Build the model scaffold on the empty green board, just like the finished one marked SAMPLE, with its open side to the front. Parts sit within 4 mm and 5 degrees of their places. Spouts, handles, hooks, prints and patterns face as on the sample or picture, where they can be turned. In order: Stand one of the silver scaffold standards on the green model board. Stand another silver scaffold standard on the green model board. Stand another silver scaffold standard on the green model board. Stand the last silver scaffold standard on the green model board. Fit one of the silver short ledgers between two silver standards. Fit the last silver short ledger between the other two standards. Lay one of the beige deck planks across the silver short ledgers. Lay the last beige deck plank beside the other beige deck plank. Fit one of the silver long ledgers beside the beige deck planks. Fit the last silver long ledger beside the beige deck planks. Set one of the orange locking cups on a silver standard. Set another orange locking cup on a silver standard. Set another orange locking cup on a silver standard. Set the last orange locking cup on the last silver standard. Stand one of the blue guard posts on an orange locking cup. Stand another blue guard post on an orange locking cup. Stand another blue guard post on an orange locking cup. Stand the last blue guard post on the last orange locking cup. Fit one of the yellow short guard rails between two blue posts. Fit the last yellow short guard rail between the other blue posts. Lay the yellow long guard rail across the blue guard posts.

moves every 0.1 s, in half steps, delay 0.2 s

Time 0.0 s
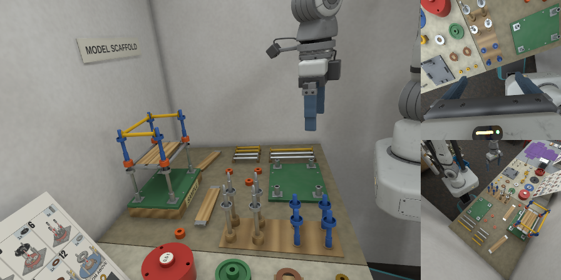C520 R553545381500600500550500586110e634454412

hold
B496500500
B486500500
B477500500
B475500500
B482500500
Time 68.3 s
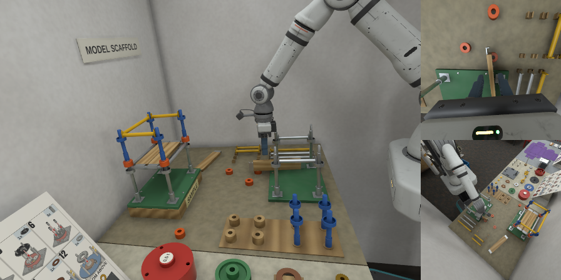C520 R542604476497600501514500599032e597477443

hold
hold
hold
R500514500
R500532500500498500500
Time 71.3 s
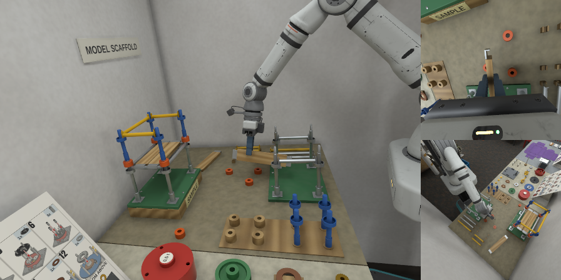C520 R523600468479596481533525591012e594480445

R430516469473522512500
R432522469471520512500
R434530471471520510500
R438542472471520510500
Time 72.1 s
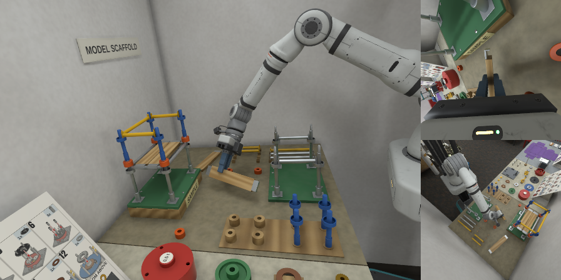C520 R495611456455577455549564560012e579498451

R496540498492504503500
R502522500498502500500
R502508498
R502502500
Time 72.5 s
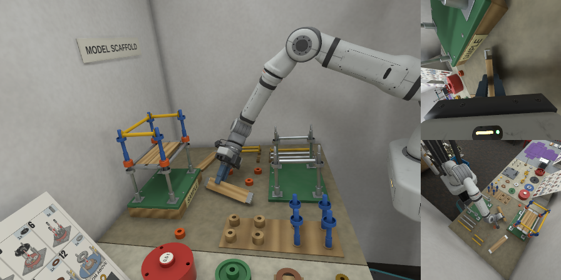C520 R492621455450571450550571551012e574509454

R502502500
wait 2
R502502500500500500510
R502502500500500500509
hold
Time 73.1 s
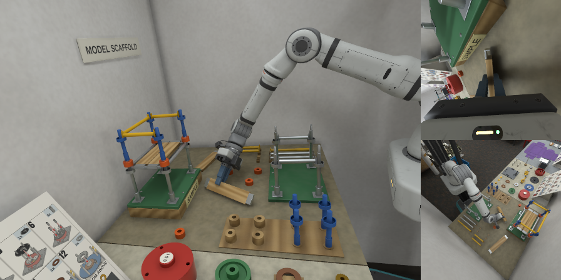C520 R492621455450571450550571550012e574509455

hold
R502498502
R506496506
R511492511
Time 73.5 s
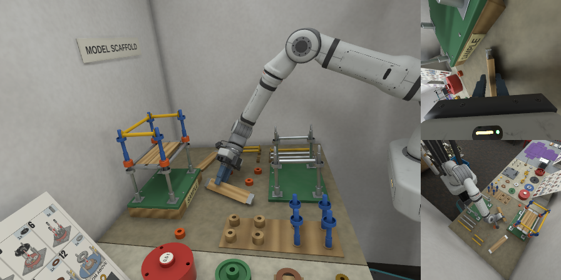C520 R493622455450571450550571550021e574509455

R515490515
R517490519502500498500
R519492521506500494500
R519492517511500489500
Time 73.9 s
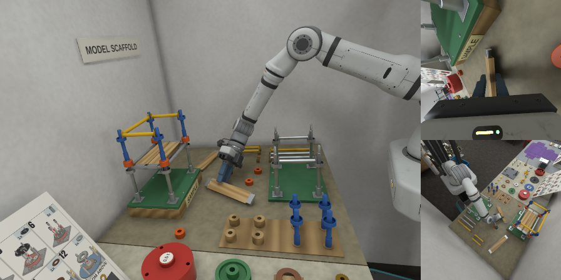C520 R495620457450571450550571550021e575508456

R521492513515500485500
R520490501521500479540
R519488489524500474540
R515484479528498474540
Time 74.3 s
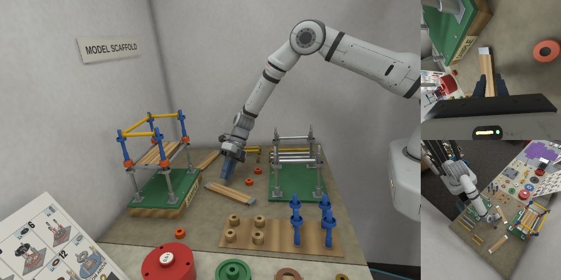C520 R499619461457579456556562556021e577504455

R514484477528498474538
R512486475526500474500
R510488473526500474500
R506490472528500474500
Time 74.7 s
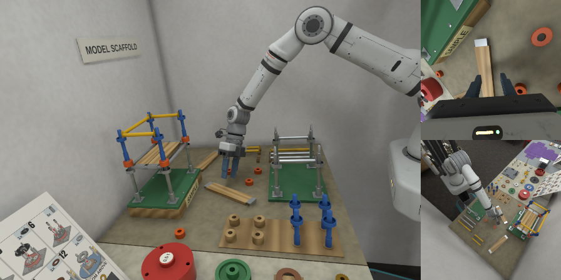C520 R503616456473592473565538566047e578497446

R502492470528500472500
R496496474524500476500
R493502480519500481500
R493502488513500487500
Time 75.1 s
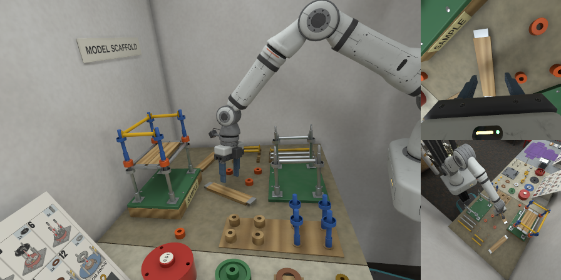C520 R504614450492599492570512571062e575494435

R497502492508500493500
hold
R500500500
hold
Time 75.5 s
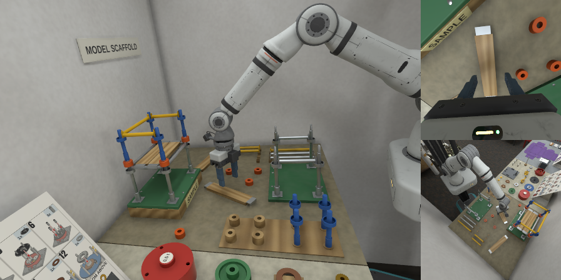C520 R503615448500600500570500571062e572497430

hold
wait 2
R494514494
R487530491500498498500
R489548493
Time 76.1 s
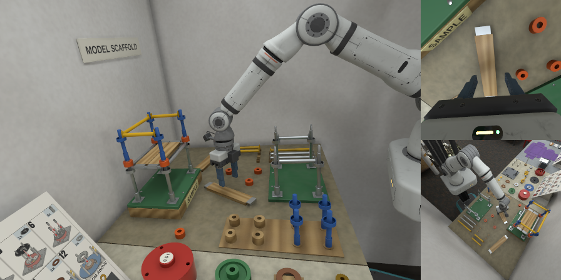C520 R502615448500600500570500571062e572497430

R496554498
R500544500
R502526500
R502512500
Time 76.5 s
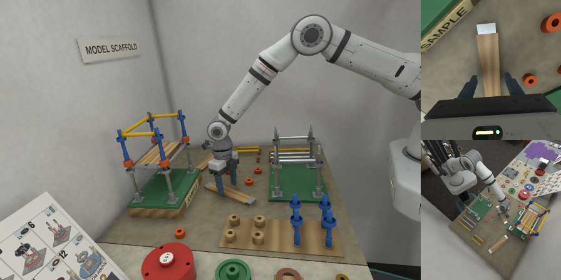C520 R500623447501600500569500572062e568503430

hold
hold
R500498500500500500460
R500498500500500500460
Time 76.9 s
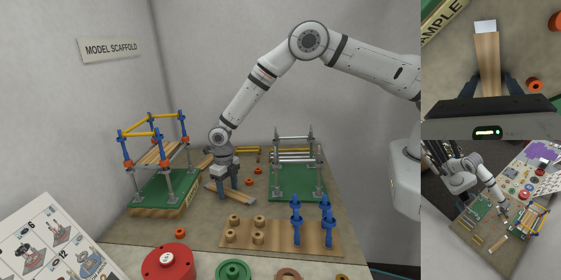C520 R501627447500600500569500572062e566505431

R500500500500500500460
R500500500500500500460
R500500500500500500460
R500500500500500500490
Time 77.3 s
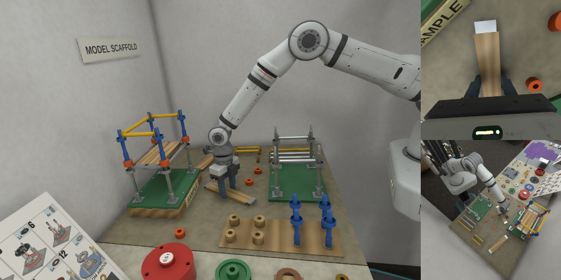C520 R501627447501600500569500572044e566505431

R500498498500500500490
R502486500500502500490
R504468500500506500500
R508440501500514502500
R516420501500522500500
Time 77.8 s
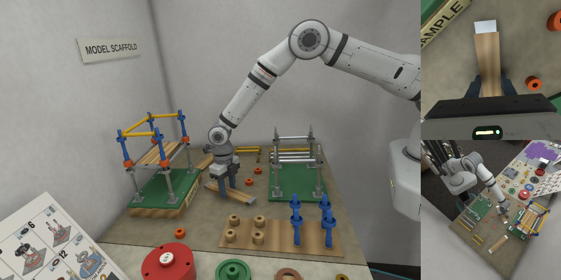C520 R501625447501600500570500571043e567505431

R530406502500528500500
R542404501500532500500
R552404502500534500500
R558406502500536498500
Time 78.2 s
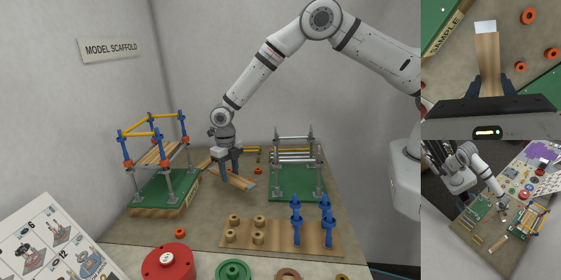C520 R505609447500600500581500558043e574494430

R564410503500536498500
R568414503500536498500
R575420505500538500500
R579426505500538500500
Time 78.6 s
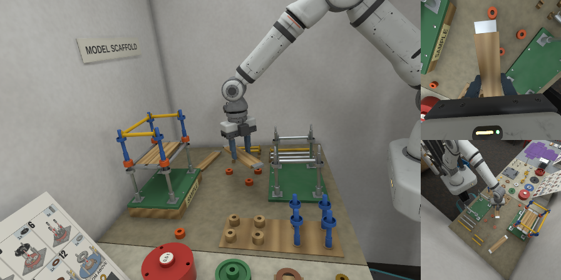C520 R518589447500600500593500536043e588478428

R587436506500536498500
R595450505500536498500
R603472507500536498500
R607492509500534500500
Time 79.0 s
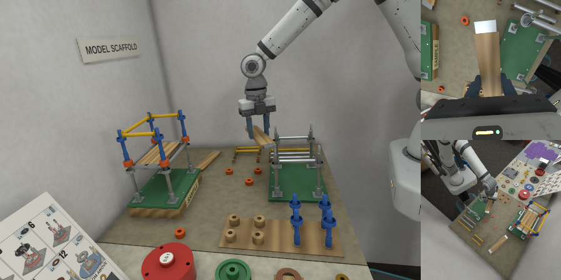C520 R535575448500600500600500509043e606466425

R605512509500532500500
R601526509500530498500
R589536508500524498500
R573540507500516498500
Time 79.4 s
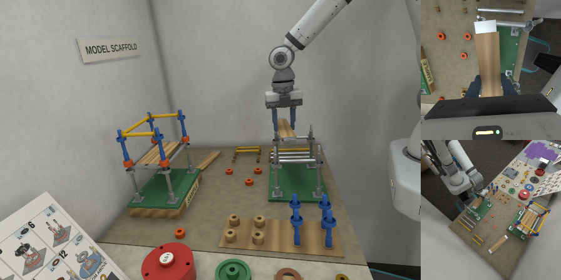C520 R557575450499600500599501484043e623459422

R548536503
R526530502
R510520501
R504510500
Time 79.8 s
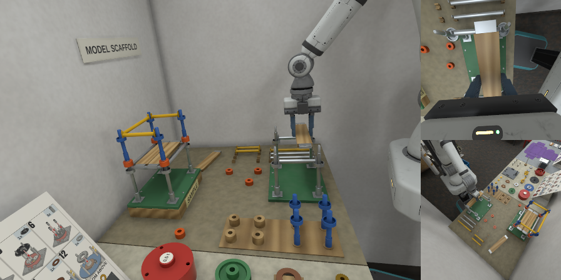C520 R570582451500600500597500475043e628457422

R500502500
R500500500
hold
hold
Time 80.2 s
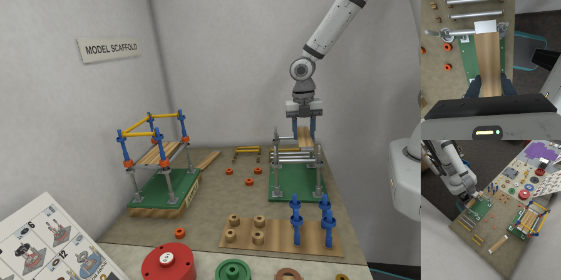C520 R571584451500600500597499475043e627457423

hold
R498512500
R498526500500502500500
R498536500
R500536500
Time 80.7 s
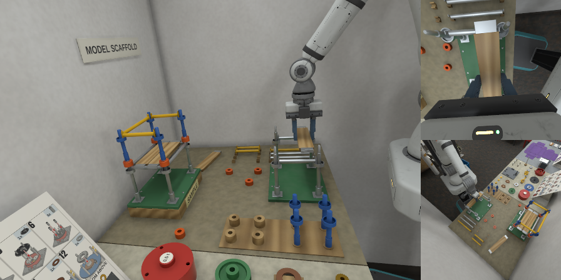C520 R571586451500600500597500475043e626458423

R500528500
R500516500
R500506500
hold
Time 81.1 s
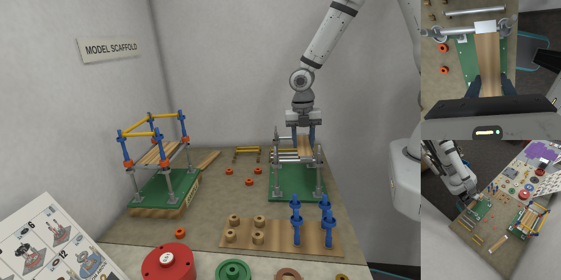C520 R571593451501600500597499474043e620460426

R500500500
hold
R502500500500500500510
R502500500500500500505
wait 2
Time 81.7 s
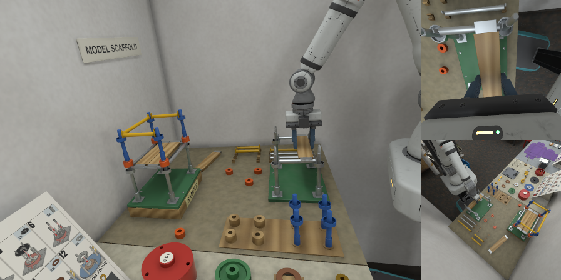C520 R571594451500600500597499474043e620460427

R500496500
R500484500
R496470502
R483454513502502500500
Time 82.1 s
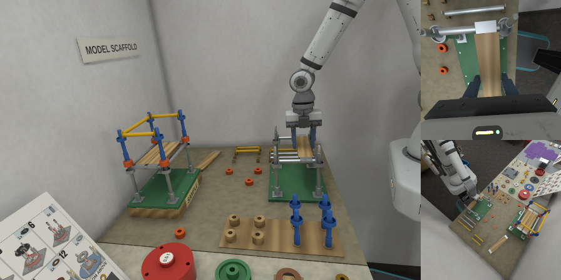C520 R571593451501600500597499474048e620460426

R464444529500504500514
R441452548500504500500
R424470561500506500500
R415494570500506500500
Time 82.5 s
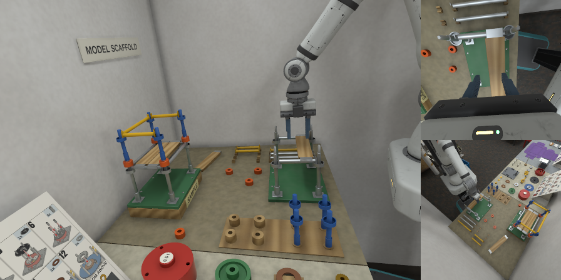C520 R566583455500600500596500472050e624459425

R413512570500506500500
R415522570500506502500
R415526570500508502500
R415526570502508502500
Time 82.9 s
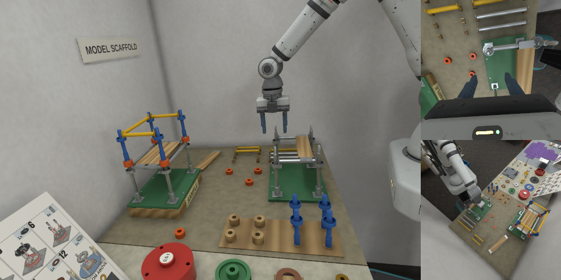C520 R548582470501600500595499468062e612464433

R415526568502506500500
R415524568500506500500
R415524570500508502500
R415526570502508502500
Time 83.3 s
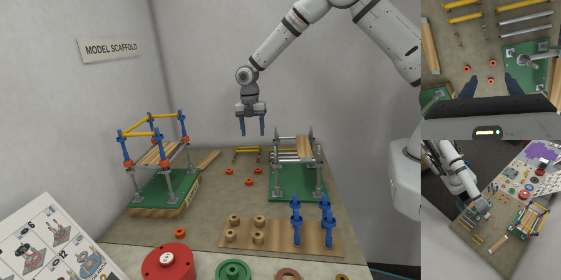C520 R530588484501600500593499464062e598476443

R415530568502506502500
R416538566500506500500
R422548564500506500500
R432552557502506502500
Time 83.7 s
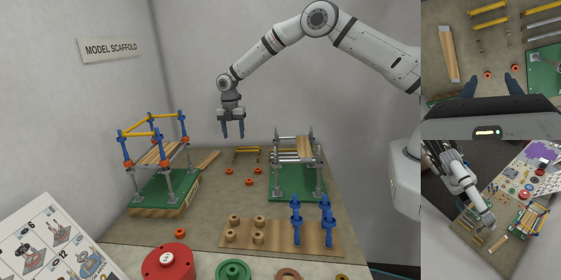C520 R513593499500600500591500459062e585493453

R443552546502504502500
R460544533500504502500
R475536520
R489520509
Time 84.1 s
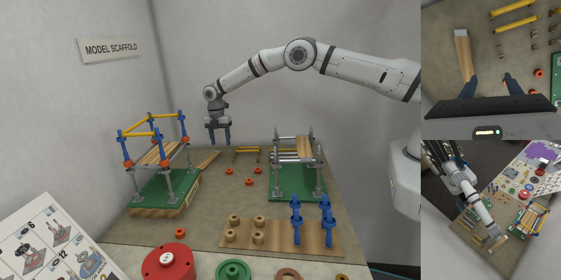C520 R499604510501600500590499455062e574516461

R496508502
hold
hold
hold
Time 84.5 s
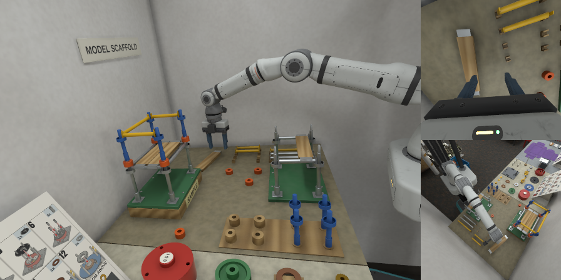C520 R497608512500600500589500455062e572525463

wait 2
R500500500 B503500500
B511500500
B521500500
B528500501
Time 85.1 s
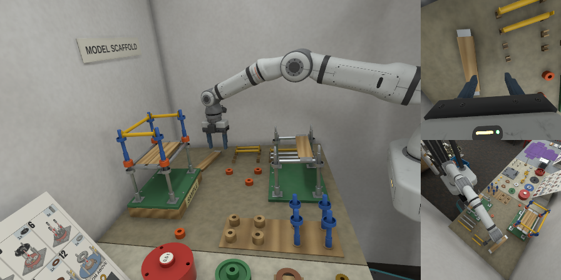C520 R497608512500600500589500455062e571524463

B531500501
B530500501
B523500501
B513500501
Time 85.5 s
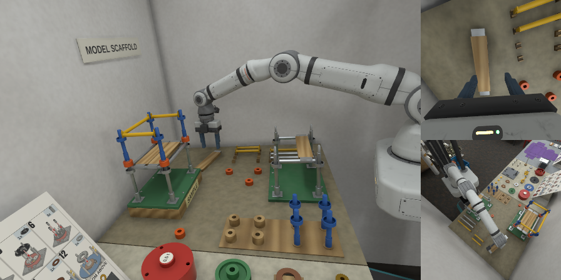C520 R487608518500600500589500455062e562525468

hold
hold
hold
R500510500 B500500500
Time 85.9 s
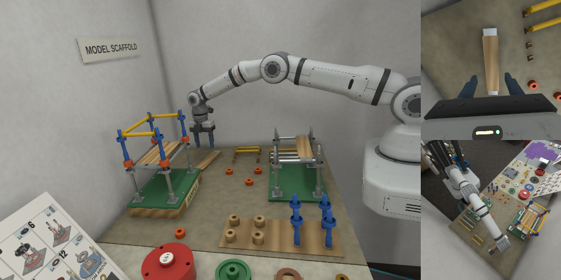C520 R482608521500600500589500455062e557525472

R500518500
R500524498
R498522500
R500514500
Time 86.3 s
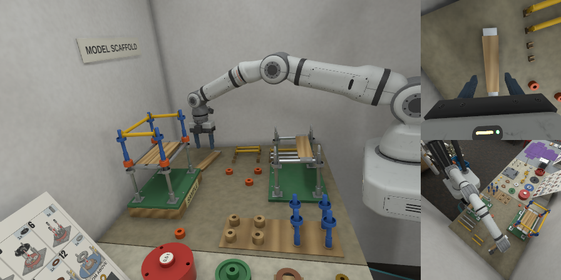C520 R482610521500600500589500455062e556526472

hold
hold
hold
hold
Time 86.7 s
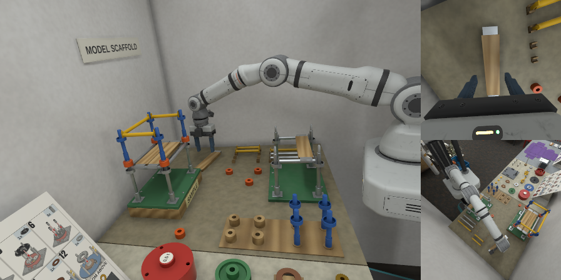C520 R482613521500600500589500455062e556527472

R500500500
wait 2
R502508498500502500500
R504518498500504500500
R504536498500504500500
R504548498500504500500
R502550498
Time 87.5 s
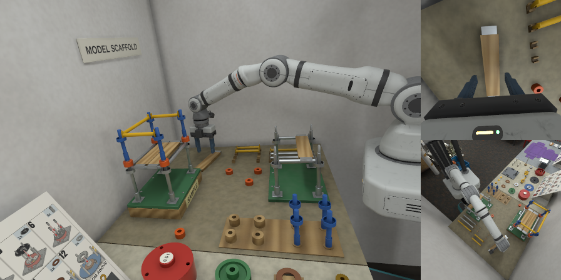C520 R482615520500600500588500453062e556528472

R502542500
R500528500
R500516500
hold
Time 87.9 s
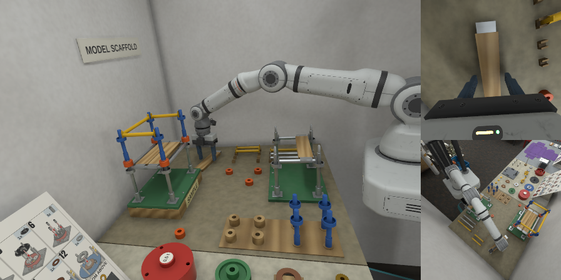C520 R482625520500600500588500452062e555533473

hold
R500498500500500500460
R500498500500500500460
R500500500500500500460
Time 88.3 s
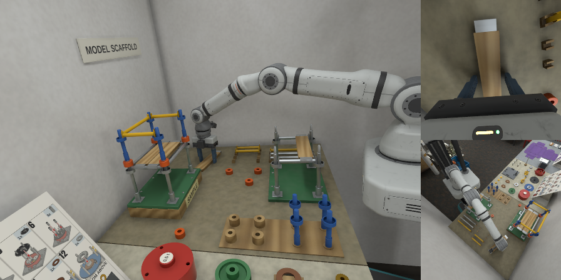C520 R482627520500600500588500452062e555534473

R502500500500500500460
R502500500500500500460
R500498500500500500490
R500498500500500500490
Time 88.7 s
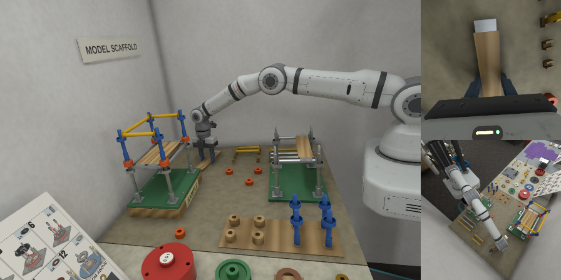C520 R482627520500600500588500452044e555534473

R500490500500500500490
R500482500
R500470500
R502466500
R500470500
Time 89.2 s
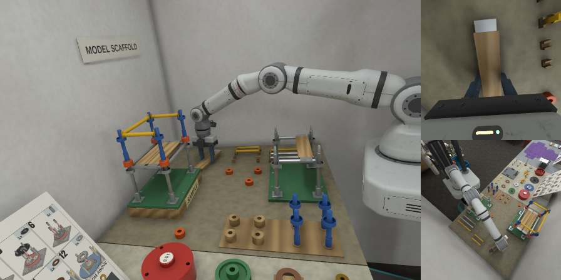C520 R482625520500600500588500452043e555533473

R500480500
hold
hold
hold
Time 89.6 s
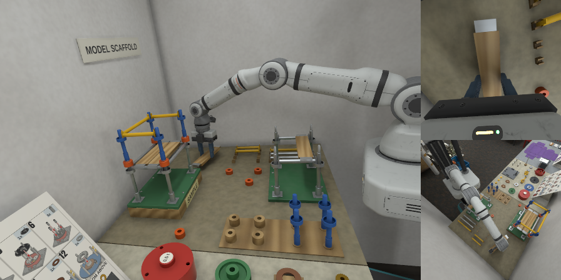C520 R482620520500600500588500452043e555530472

B496500500
B484500500
B470500501
B462500501
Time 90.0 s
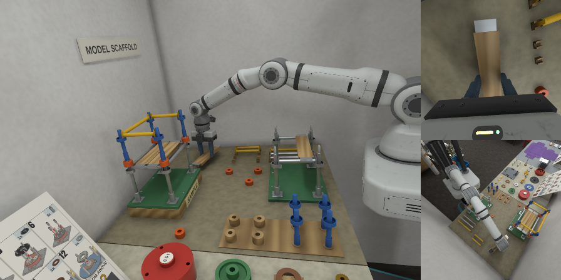C520 R483620520500600500588500452043e556530472

B464500501
B475500501
hold
hold
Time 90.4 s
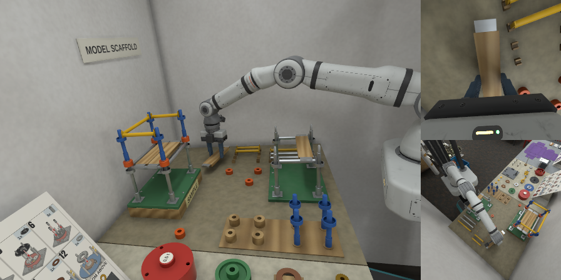C520 R495619513500600500588500452043e568530465

hold
hold
hold
hold
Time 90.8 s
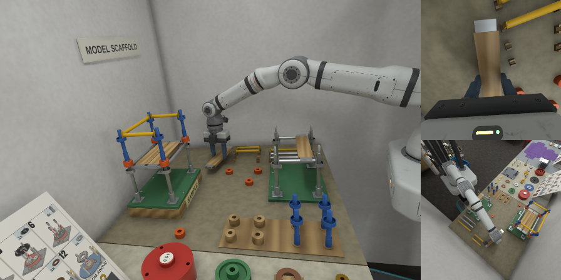C520 R497620512500600500588500452043e570530464

R504486498 B500500500
R512466493
R529444480
R546432469500498500500
